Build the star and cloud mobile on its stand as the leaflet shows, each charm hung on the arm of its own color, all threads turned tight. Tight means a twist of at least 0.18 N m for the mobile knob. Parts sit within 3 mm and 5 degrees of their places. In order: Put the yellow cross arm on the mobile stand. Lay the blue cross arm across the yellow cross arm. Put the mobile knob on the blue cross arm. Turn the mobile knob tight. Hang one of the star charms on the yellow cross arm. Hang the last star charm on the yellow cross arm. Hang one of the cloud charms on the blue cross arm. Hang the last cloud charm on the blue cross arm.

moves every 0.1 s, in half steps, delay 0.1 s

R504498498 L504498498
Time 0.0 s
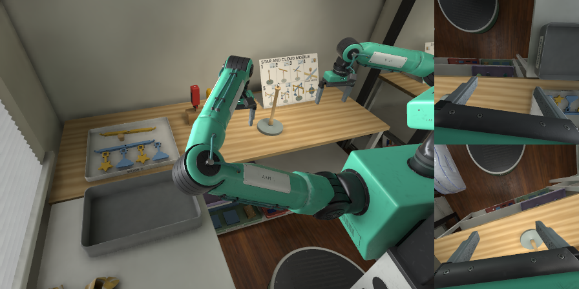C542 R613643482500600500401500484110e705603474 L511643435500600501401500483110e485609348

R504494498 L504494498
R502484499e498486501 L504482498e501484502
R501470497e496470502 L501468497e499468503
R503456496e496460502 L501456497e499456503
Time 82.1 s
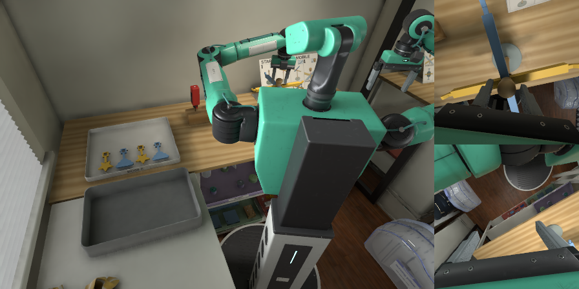C542 R644612454499600500400499508110e723599428 L574653543500600500599500489051e486615515

L462456489504474500500e470472491
L440454483505466502500e446450480
L417464477505458502500e425452471
L397480470507450501500e407476464
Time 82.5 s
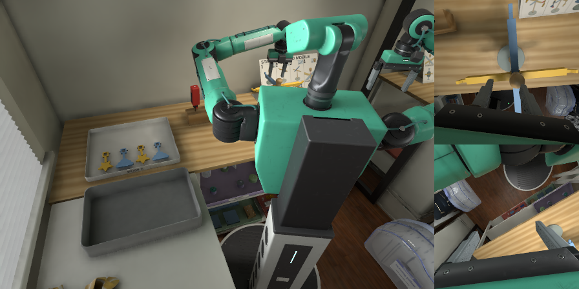C542 R644612454499600500400499508110e723598428 L566644541500600503600500508051e479608512

L384494468507448501500e400496459
L379502466506448503500e401498452
L378510464505446504500
L382516464505446504500
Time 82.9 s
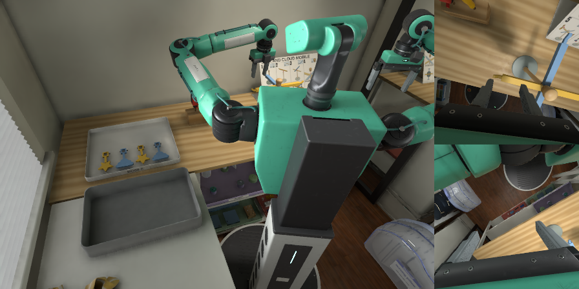C542 R644612454499600500400499508110e723599427 L542643535497600508589499545051e456605503

L381526465504446507500
L381534465504448507500
L381538465504448507500e417522427
L381540463504446507500e426518424
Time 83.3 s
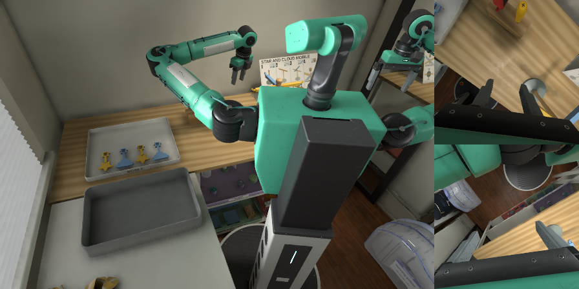C542 R644612454499600500400499508110e723599427 L517648528490599509564499577051e436609489

L384540463502446508500
L386540462500448509500
L384542463500448509500
L386542462500448509500
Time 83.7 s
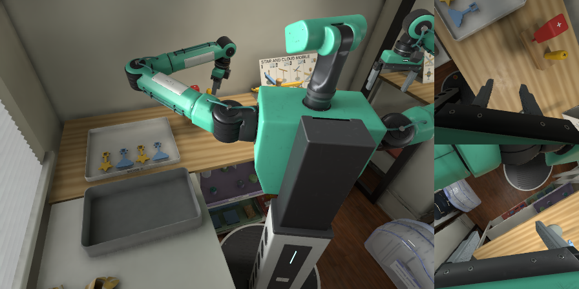C542 R644612454499600500400499508110e723599427 L491657520482598505528500596051e420614471

L385540461500446509500
L387540460500448509500
L388540461499448510500
L388540461498448508500
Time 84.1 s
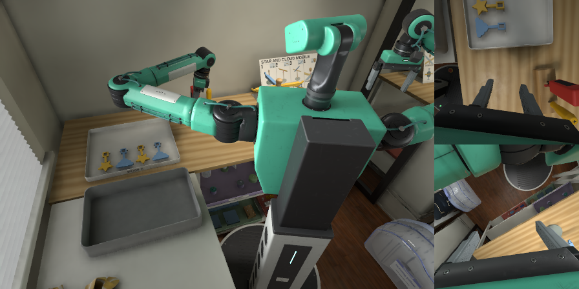C542 R644612454500600500400500508110e723599428 L466667512476597497488500599051e410621451

L390538462498448508500
L388538459496446509500
L391538459495448507500
L389540460495448507500
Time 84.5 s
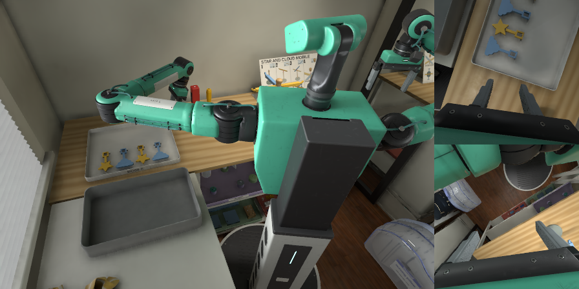C542 R644612454500600500400500508110e723599428 L441676504474595484449501586051e405625434

L391540459495448507500
L391540459494448506500
L392538461494448506500
L395538462494448506500e499504478
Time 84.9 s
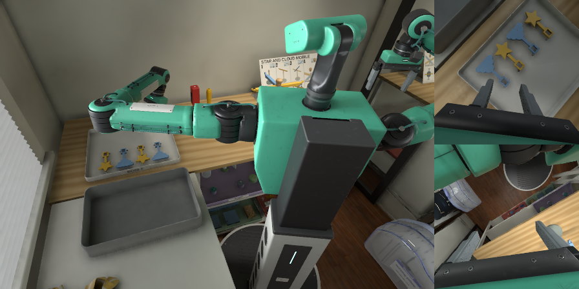C542 R644612454500600500400500508110e723599428 L416685496480593470419501559051e404626422

L396538461493448504500e499506487
L397538463493448504500e502502499
L396538464493448504500e501500511
L398538465494448501500
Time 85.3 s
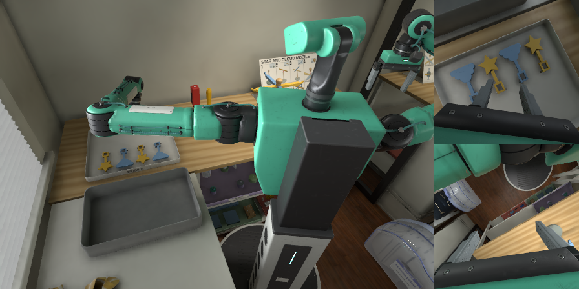C542 R644612454500600500400500508110e723599428 L393694487492591459403502522051e404626419

L402540467494452501500
L407544469494454501500
L422544474496462502500
L440540483496472502500
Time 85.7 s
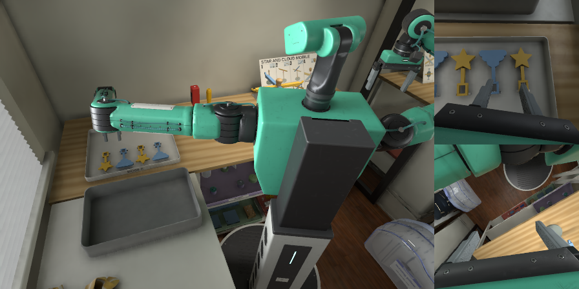C542 R644612454500600500400500508110e723599428 L370704480509588453401502484051e404627426

L462530489498482501500e507508546
L481522494501492502500e504504532
L492512498501498502500e502500520
hold
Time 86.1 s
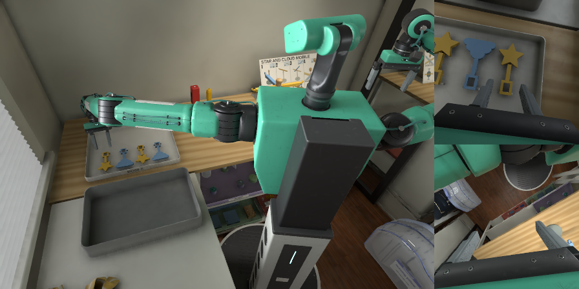C542 R644612454500600500400500508110e723598428 L360712477517587454405501468051e406629435

hold
L502498499
Re504492498 L502498499500500500495e502490512
L501500497
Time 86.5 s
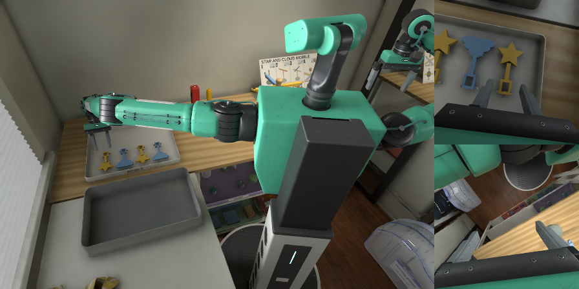C542 R644612454500600500400500508110e723598427 L360713477516587454405501468051e406629436

L503506496
L503516496
L503526496
L502532495
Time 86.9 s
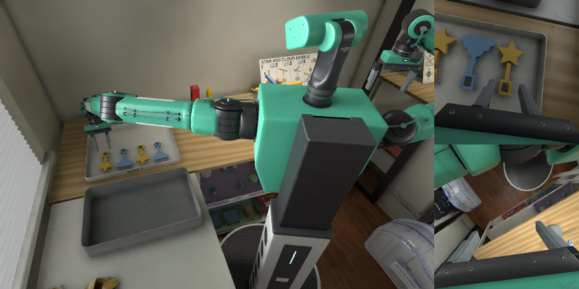C542 R644612454500600500400500508110e723597427 L360715477517587454405501468046e406628438

L502532495501500502500
L503526496
L501516497
L501506497
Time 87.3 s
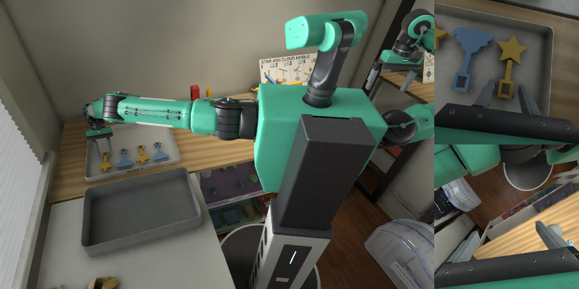C542 R644612454500600500400500508110e723597427 L360722476516587454405501468046e407630441

hold
hold
hold
L501498497
L501498497500500500460
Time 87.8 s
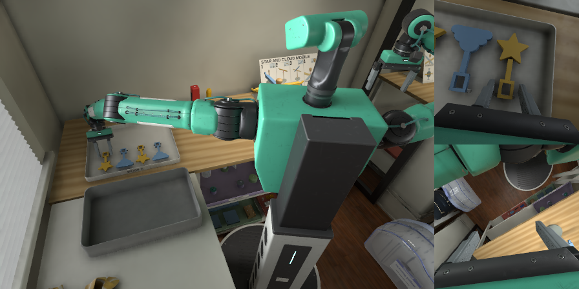C542 R644612454500600500400500508110e723597427 L360723476516587454405501468046e407631441

L502498499500500500460
L502496499500500500468
hold
hold
L503492496
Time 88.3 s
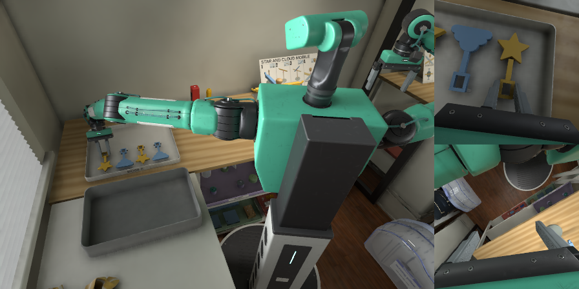C542 R644612454500600500400500508110e723597427 L360724476516587454405501468027e407631442

L503482496
L506466499503502501500
L513450502505506502500
L529440507511512503500
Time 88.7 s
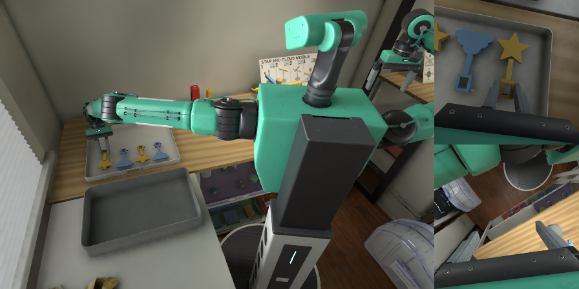C542 R644612454500600500400500508110e723597427 L361719476515588455405501469027e406629438

L547436515515516503500
L569440522523522504500
L589450529527526503500e496488413
L601460534529530502500e500496425
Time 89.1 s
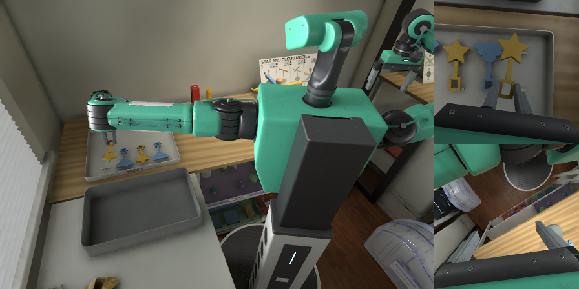C542 R644612454500600500400500508110e723597427 L372705480506594466401500484027e404623420

L611464540532532501500e502498437
L613466540531530499500e503500448
L615466539532530496500e503504460
L618464540531532494500e504506466
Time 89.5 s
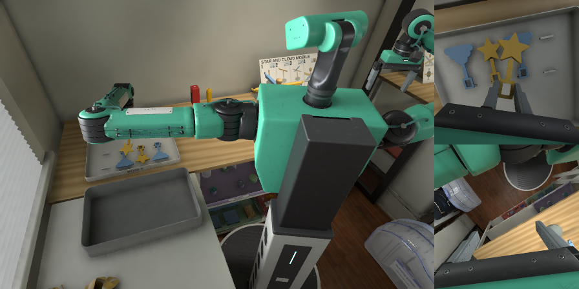C542 R644612454500600500400500508110e723597427 L396697489499599489400500507027e405622406

L620464539532532492500
L620464539531532490500
L620464539531532490500
L621464541530532488500e501508502
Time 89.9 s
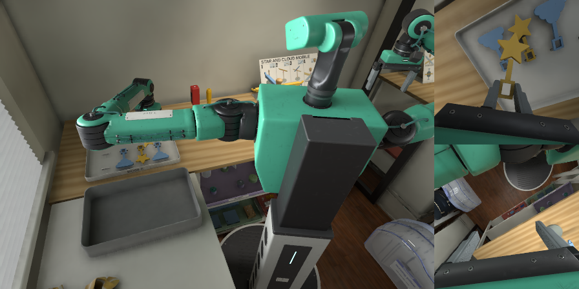C542 R644612454500600500400500508110e723597427 L422689498504599512405500531027e405623400

L622464540531532485500e500510512
L622462540529534482500e497512515
L623462537528534480500
L623462537528532480500
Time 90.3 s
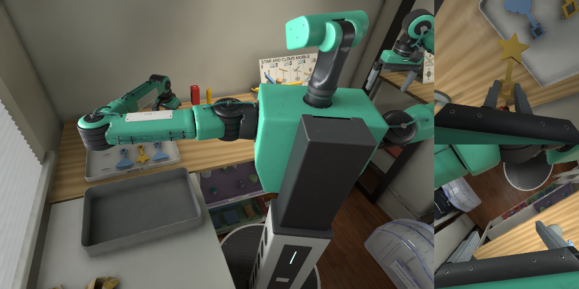C542 R644612454500600500400500508110e723597427 L448681506519593531415500553027e405625401

L623460537525532479500
L625460536524532478500
L624460535523532476500
L626458534522532474500
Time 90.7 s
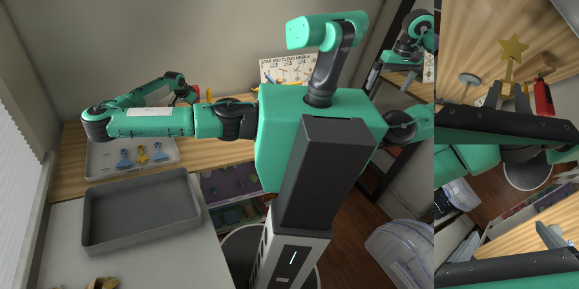C542 R644612454500600500400500508110e723597427 L475673514541582540430500572027e404625410

L627458533521534472500
L625460532519534472500
L622462531517532472500
L624468530515528473500
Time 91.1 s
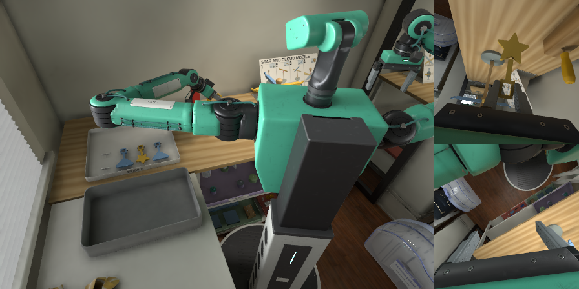C542 R644612454500600500400500508110e723597427 L502663521566565538450499587027e404623427

Re500500500 L619474530512524475500e525490607
L606482526507520480500e528488601
L585488522505512488500
L561496515502506492500
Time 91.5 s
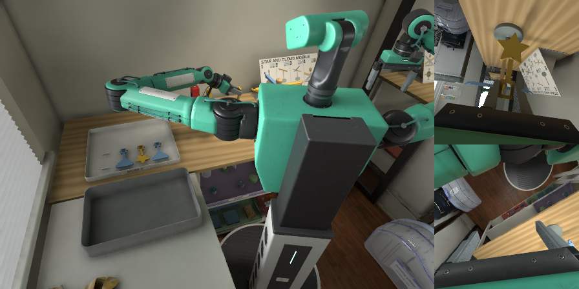C542 R644612454500600500400500508110e723597427 L526658527580551530466499594027e409621449

L537498509
L519498506
hold
hold
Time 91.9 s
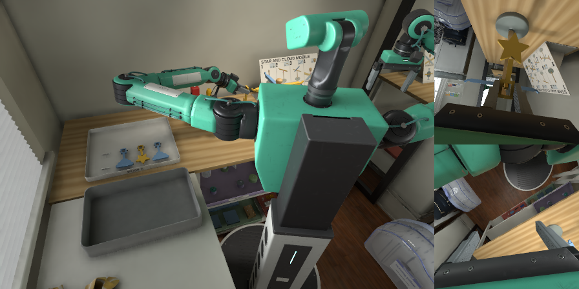C542 R644612454500600500400500508110e723597427 L533658529582549529467499595027e413621458

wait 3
L502500499
hold
hold
L501500497
